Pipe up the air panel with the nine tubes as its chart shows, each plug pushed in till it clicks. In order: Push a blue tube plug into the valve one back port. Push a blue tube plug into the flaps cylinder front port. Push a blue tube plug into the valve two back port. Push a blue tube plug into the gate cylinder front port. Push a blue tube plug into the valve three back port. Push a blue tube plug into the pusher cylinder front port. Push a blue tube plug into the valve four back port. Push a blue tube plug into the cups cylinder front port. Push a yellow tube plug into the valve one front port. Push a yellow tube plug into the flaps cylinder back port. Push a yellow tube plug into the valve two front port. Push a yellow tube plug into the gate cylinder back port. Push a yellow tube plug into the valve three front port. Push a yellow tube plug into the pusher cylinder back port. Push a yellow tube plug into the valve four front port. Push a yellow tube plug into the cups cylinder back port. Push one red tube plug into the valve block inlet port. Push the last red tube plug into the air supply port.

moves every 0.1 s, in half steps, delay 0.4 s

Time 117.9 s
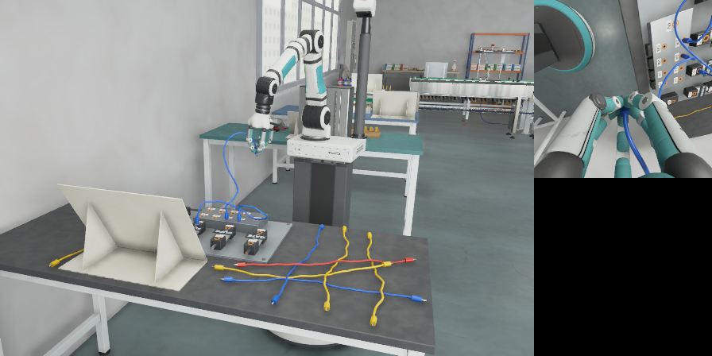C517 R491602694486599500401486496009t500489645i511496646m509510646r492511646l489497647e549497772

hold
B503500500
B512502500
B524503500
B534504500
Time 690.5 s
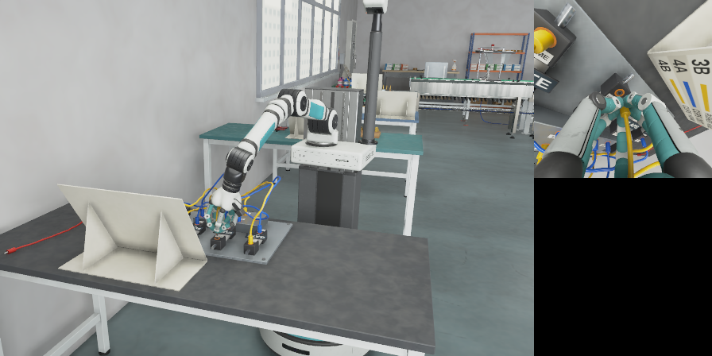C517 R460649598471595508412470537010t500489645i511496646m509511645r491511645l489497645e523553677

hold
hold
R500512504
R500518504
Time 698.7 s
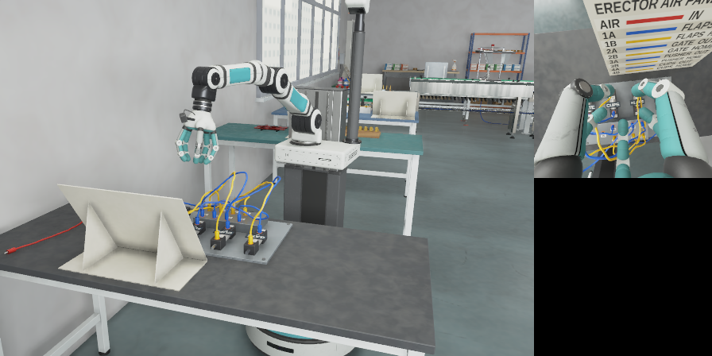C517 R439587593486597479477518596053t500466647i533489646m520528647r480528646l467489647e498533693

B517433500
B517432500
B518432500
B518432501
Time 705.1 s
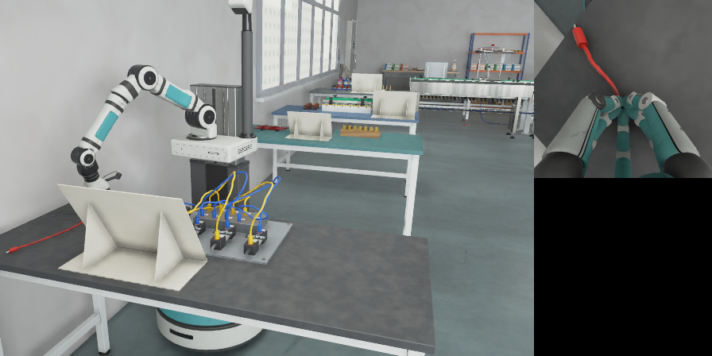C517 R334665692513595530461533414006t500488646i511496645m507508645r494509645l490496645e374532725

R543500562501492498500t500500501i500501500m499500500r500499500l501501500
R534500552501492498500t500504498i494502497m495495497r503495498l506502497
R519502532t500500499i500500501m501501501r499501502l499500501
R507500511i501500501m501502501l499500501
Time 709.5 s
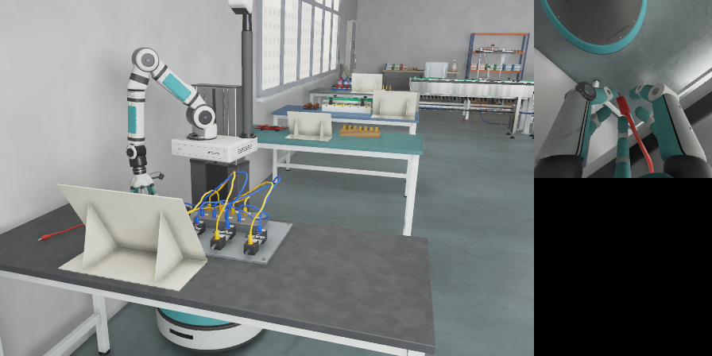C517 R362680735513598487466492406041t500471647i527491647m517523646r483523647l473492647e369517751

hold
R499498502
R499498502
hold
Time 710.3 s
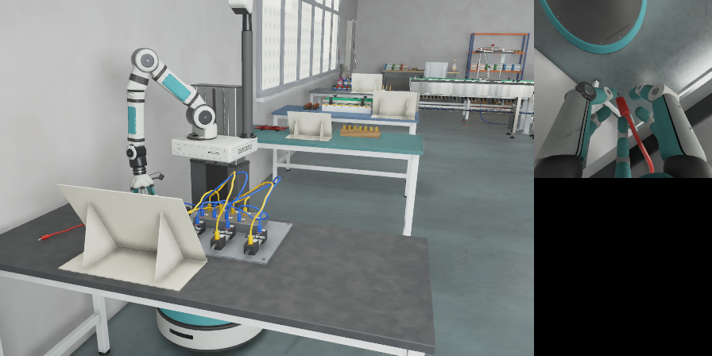C517 R362680735513598486466491406041t500471647i527491647m517523646r483523647l473492647e369518751

Rt500505500i495502500m497496500r503496500l505502500
Rt500505500i495502500m497496500r503496500l505502500
Rt500505500i495502500m497496500r503496500l505502500
Rt500505500i495502500m497496500r503496500l506502500
Rt500505500i495502500m497496500r503495500l506502500
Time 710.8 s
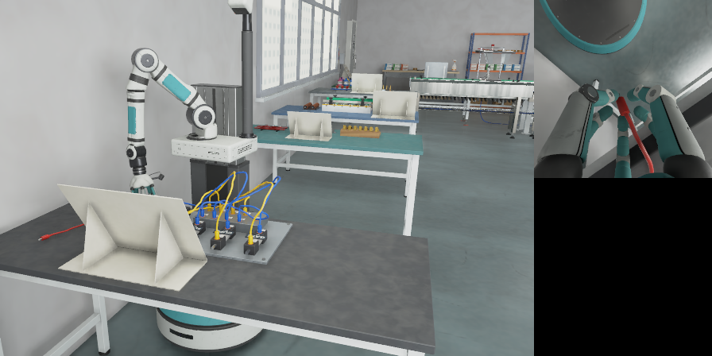C517 R362680735513598486466491406032t500477647i522493647m515520646r486519647l478493647e369518751

Rt500505500i495502500m497496500r503495500l506502500
Rt500505500i494502500m497496500r503495500l506502500
Rt500505500i494502500m497496500r504495500l506502500
Rt500501499i498500499m499499499r502498499l503501499
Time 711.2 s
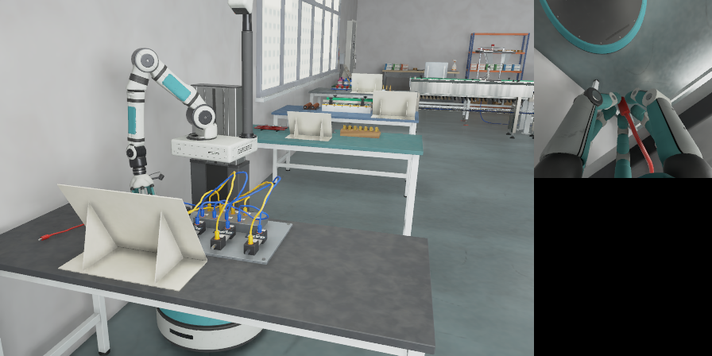C517 R362680735513598486466491406022t500482647i517494647m512516647r489515647l483494647e369518751

Rt500510494i486505490m491488491r510487490l515505490
Rt500519487i474508479m484478481r517477479l527509479
Rt500524482i466511471m480473473r521472471l533511470
Rt500523483m480474475r520473473l532511471
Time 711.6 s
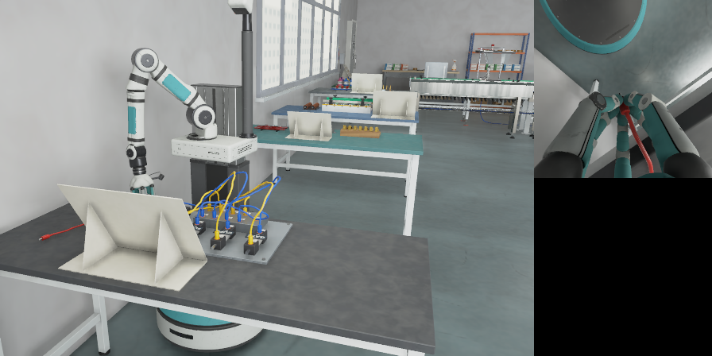C517 R362680735513598486466491406015t500486648i514496648m510513648r491512649l487496649e369518751

Rt500522484i468511473m481475476r520474474l532510472
Rt500521485
hold
hold
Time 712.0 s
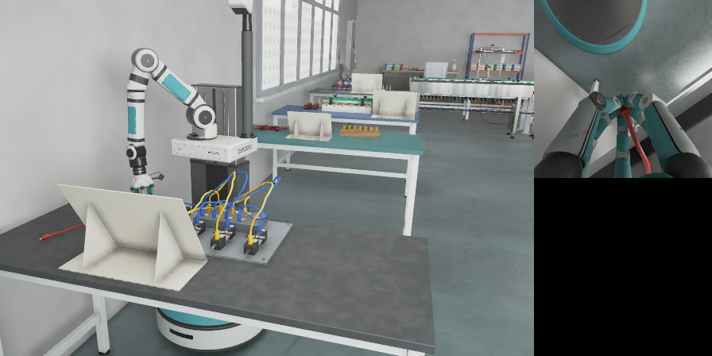C517 R362680735513598486466492406009t500489645i512496646m509511645r492510646l490497646e369518751

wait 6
R496470507
R488440512
R476418514
R465406512i467510472
R461390515502504501500
R465378517502508504500
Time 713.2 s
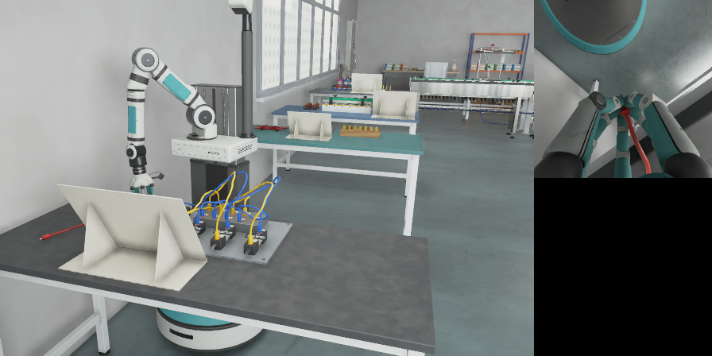C517 R361675736513598486466491406009t500489645i512496646m509511645r492510646l490497646e373513755

R472370516502514504500
R483368513504522505500
R493370512503526506500
R503370515503526506500
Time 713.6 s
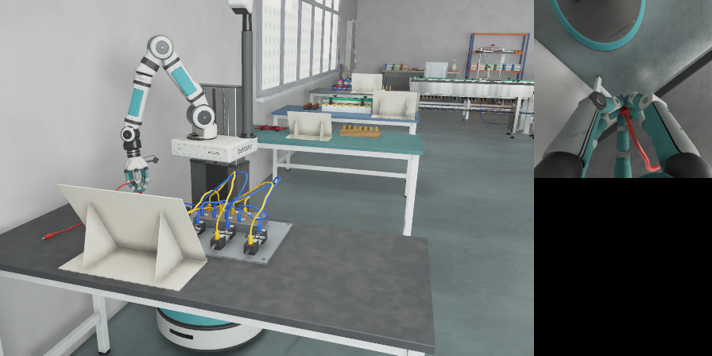C517 R354653739512598486464491407009t500489645i512496646m509511645r492510646l490497646e393500767

R499368513503528506500
R475360499502530508500m480476477
R449354484502532508500
R432350477500534507500
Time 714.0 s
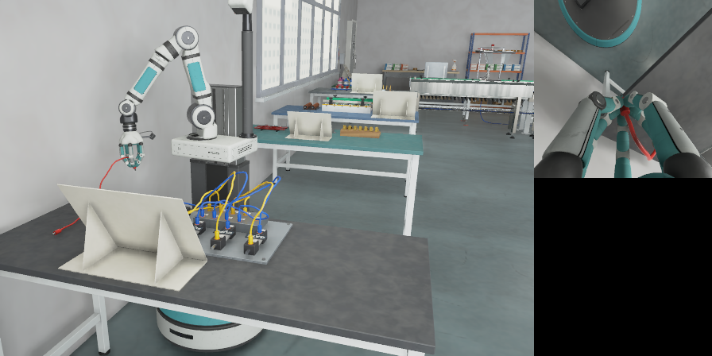C517 R350628741506599487452491413009t500489645i512496646m509511645r492510646l490497646e413494775

R429354475498532508500
R437362477497530510500
R448378481497526512500
R459406483495520513500
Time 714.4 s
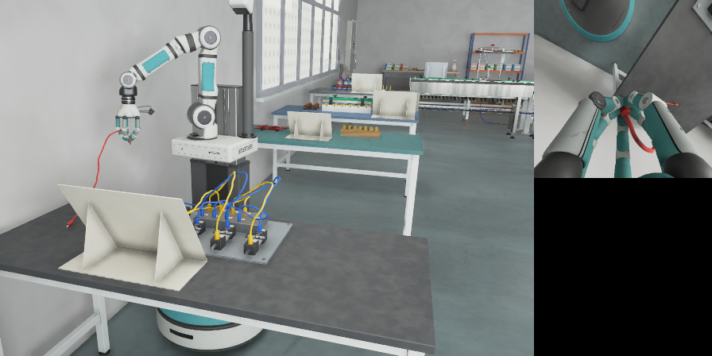C517 R344593742495599489432489428009t500489645i512496646m509511645r492510646l490497646e434494784

R471440486494512510500
R484472491497506505500t501521486r521475475l532509472
hold
hold
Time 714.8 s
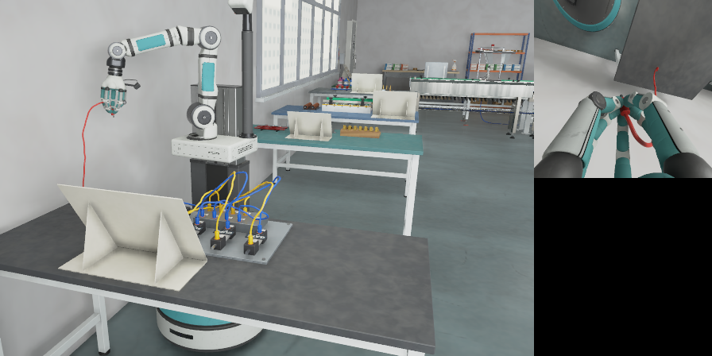C517 R332568738486598490420483443009t500489645i512496646m509511645r492510646l490497646e434494783

hold
hold
hold
R497500501
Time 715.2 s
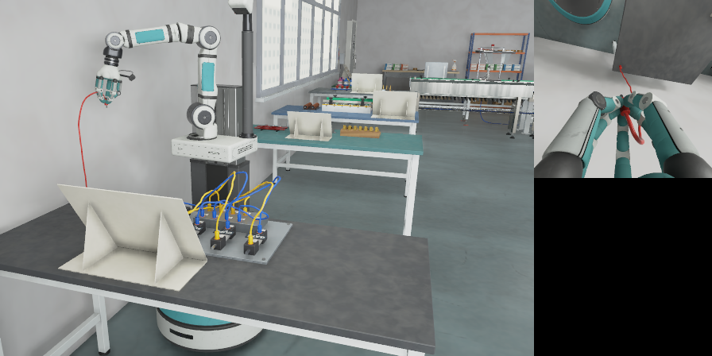C517 R328560736481598489417478448010t500489645i512496646m509511645r492510646l490496646e433494783

hold
hold
R500500500
hold
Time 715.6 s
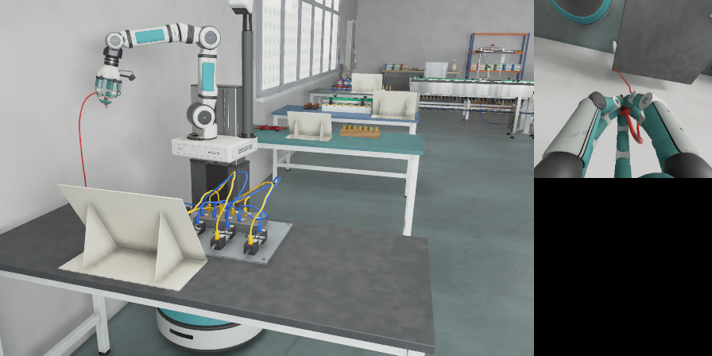C517 R328560736481597489417478448010t500489645i512496646m509511645r492510646l490496646e433494783

hold
hold
Rt501521486i466511471
hold
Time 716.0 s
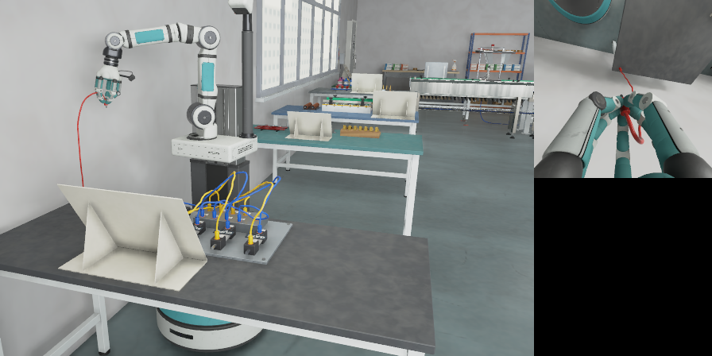C517 R327560736481597489417478448010t500489645i512496646m509511645r492510646l490496646e433494783

hold
B498502500
B493507500
B485514500
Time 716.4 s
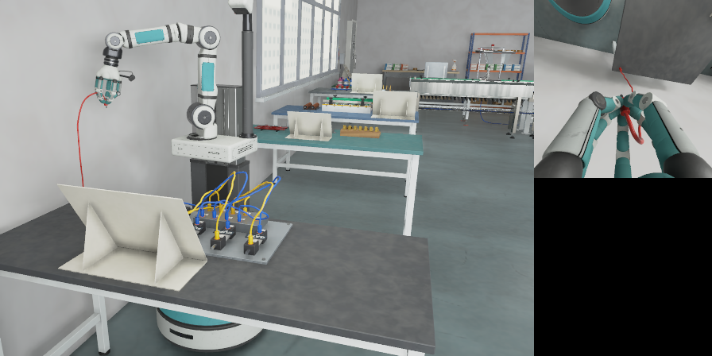C517 R327560736481597489417478448010t500489645i512496646m509511645r492510646l490496646e433494783

B477520500
B471526500
B466531499
B463534499
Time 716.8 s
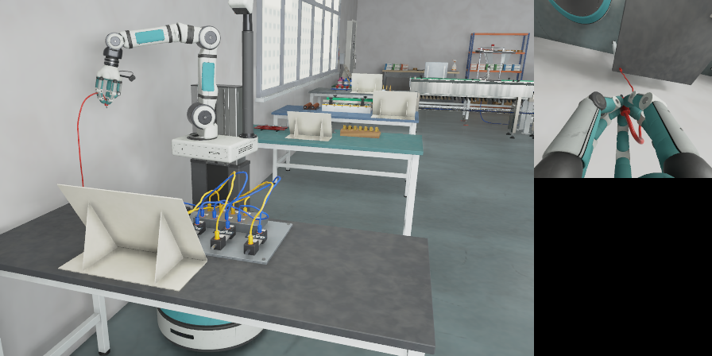C517 R329560736481598489417478448010t500489645i512496646m509511645r492510646l490496646e437494785

B460536500
B459537500
B459537499
B461536499
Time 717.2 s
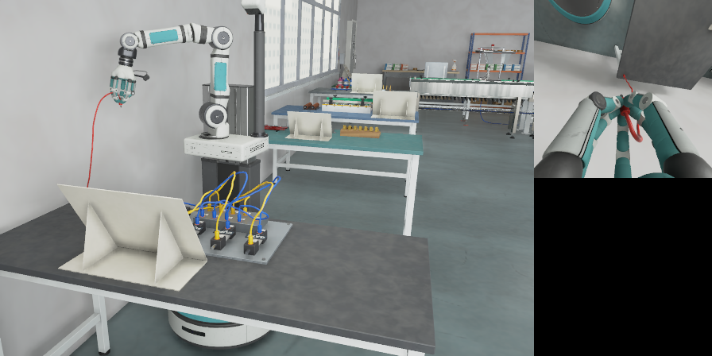C517 R347560744481598489417478448010t500489645i512496646m509511645r492510646l490496646e455494792

Rt501521486m480476478 B464533500
Rt501521486 B469528500
Rt501521486 B475523500
Rt501521486 B481517500
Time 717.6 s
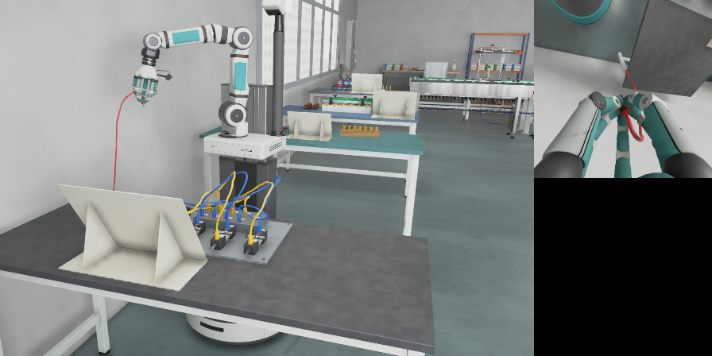C517 R369560753481597489417478448010t500489645i512496646m509511645r492510646l490496646e477494801

Rt501521486 B488511500
Rt501521486
Rt501521486
Rt501521485i466511470
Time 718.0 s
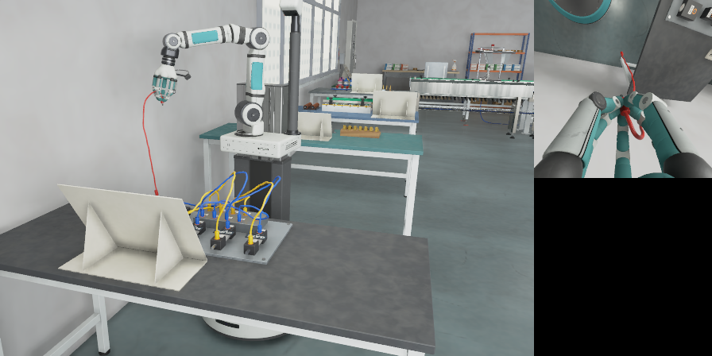C517 R386560760480597489417477448010t500489646i512496646m509511645r492510646l490496646e492494807

Rt501521485
Rt501521486
Rt501520486
Rt502520486
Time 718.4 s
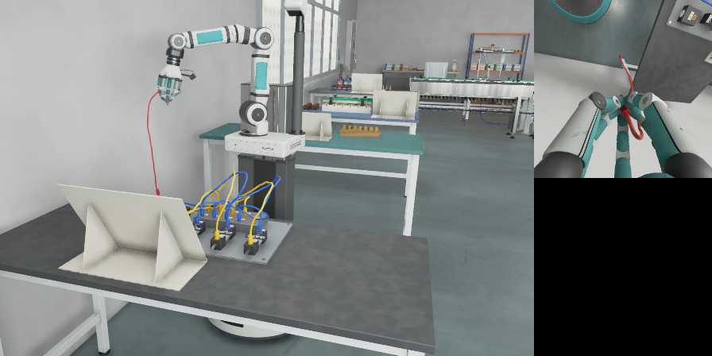C517 R388560761481597489417478448010t500489646i512496646m509511645r492510646l490496646e493494808

Rt502520486
Rt502520486
Rt502520486
Rt502520486
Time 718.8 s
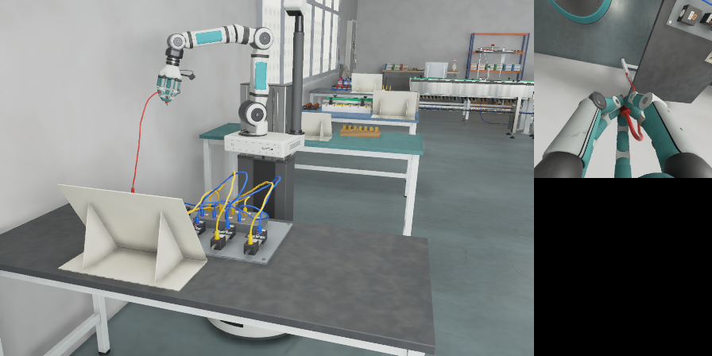C517 R388560761481597489417478448010t500489645i512496646m509511645r492510646l490497646e493494808

Rt502520486r522476475
R505510491500506500500t502520486
R512530475501514503500t502520486
R528556456500526504500t502520486i466511471
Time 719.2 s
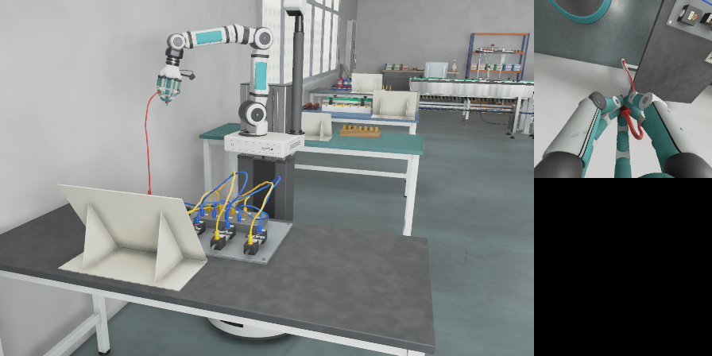C517 R388560761481597489417478448010t500489645i512496646m509511645r492510646l490496646e493494808

R545580438499538506500t502520486
R561590431499542509500t502520486
R574588437498540511500t502520486l532510471
R585584445497538510500t502520486
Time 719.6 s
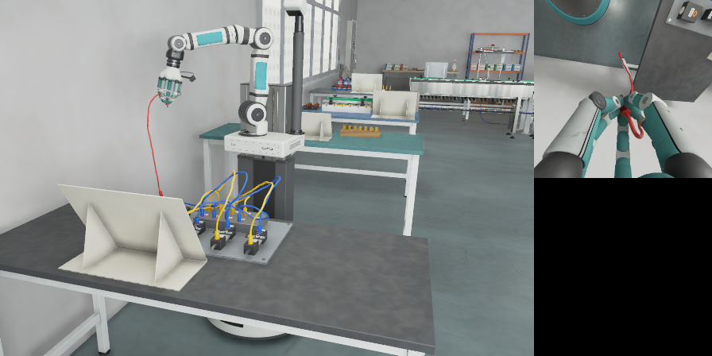C517 R389563758479597490415477453010t500489645i512496646m509511645r493510646l490497646e493494808

R601582454495536509500t502520486i466511470
R614582460493532508500t502520486
R626576471494524506500t502520486
R633570483496518502500t502520486
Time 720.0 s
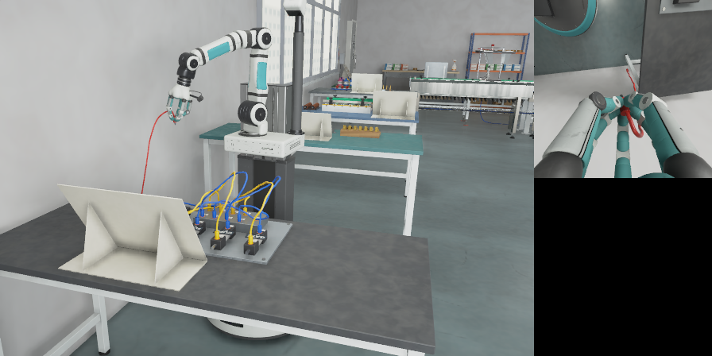C517 R404584743470595499406470483010t500489645i512496646m509511645r493510646l490497646e491494812

R632564473497512501500t502520486
R627560456t502520486
R625556445t502520486
R625554441t502520486
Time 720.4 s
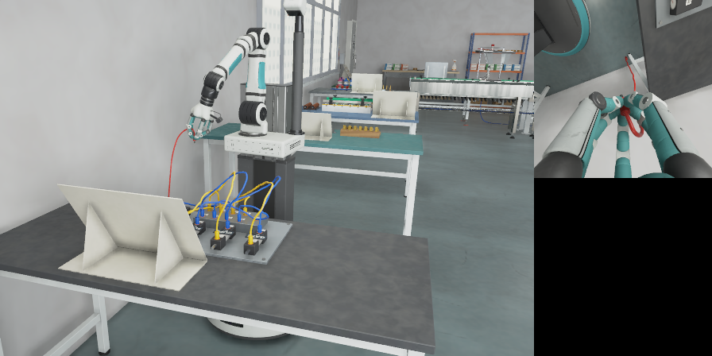C517 R430602735464593503407464504010t500489645i512496646m509511646r493510646l490497646e488494814

R626550439t502520486
R627548437t502520486r521475475
R627548437t502520486
R627546437t502520486
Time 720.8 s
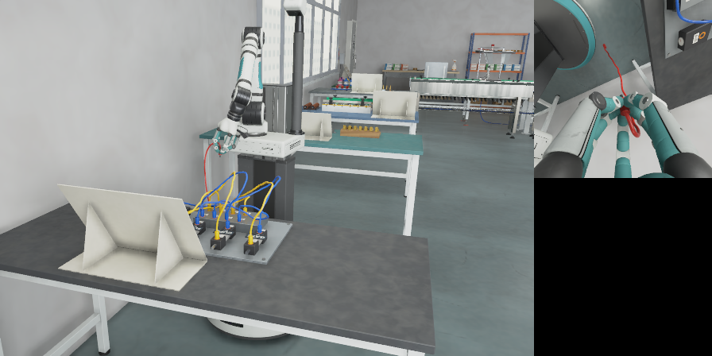C517 R454613726463593504407463508010t500489645i512496646m509511646r493510646l490497646e484493804

R620544433t502520486
R610544427t502520486l532509472
R582544416t502520486m479476477
R546542402t502520486
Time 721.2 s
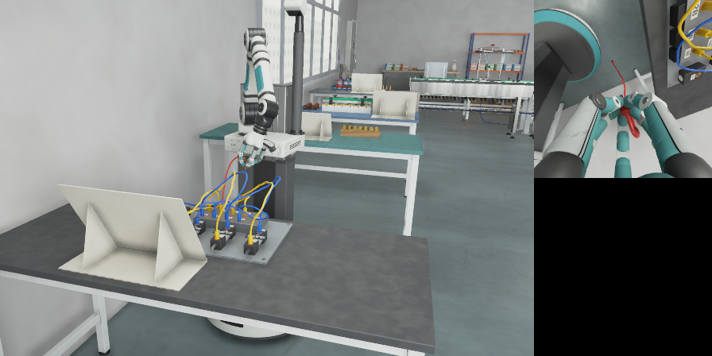C517 R483624712463593504407463507010t500489645i512496646m509511646r493510646l490497646e489496782

R507534400t502520486
R481526406t502520486
R466522411498500499500t502520486
R461520412t502520487
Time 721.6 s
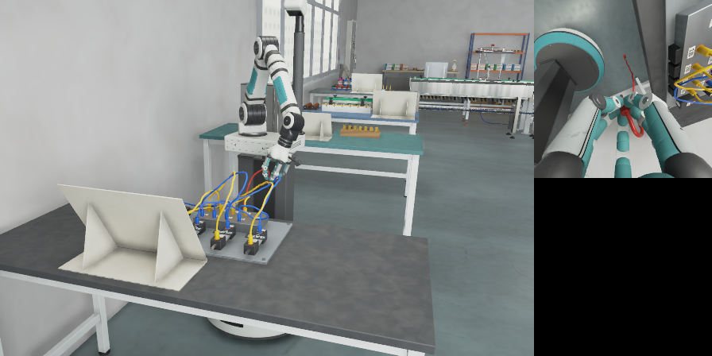C517 R506635696463593504407463508010t500489645i512496646m509511645r493510646l490497646e501506762

R462516418t502520487
R465514424t502520487
R469512433t502520486
R476510442t502520486i465511469
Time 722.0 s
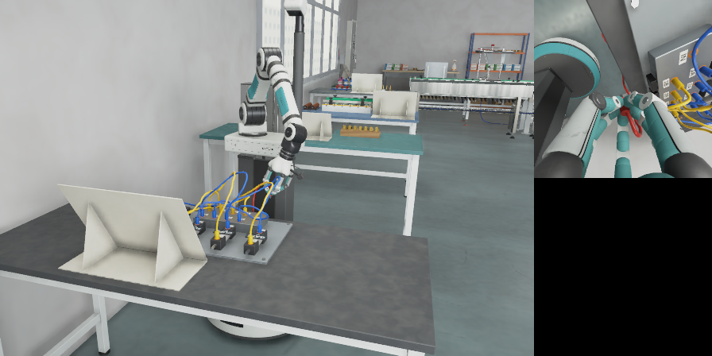C517 R504643672464593504407464508010t500489645i512496646m509511645r493510646l490497646e502520743

R481506449t500522484i468510473m481474475r520473474l532511473
R483504458
R487502474
hold
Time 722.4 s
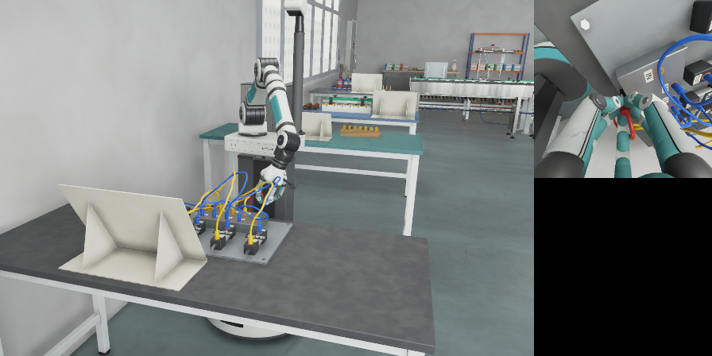C517 R497646656464593504407464508010t500489646i512496646m509511645r492510646l490497646e500529734

hold
hold
R499498502
hold
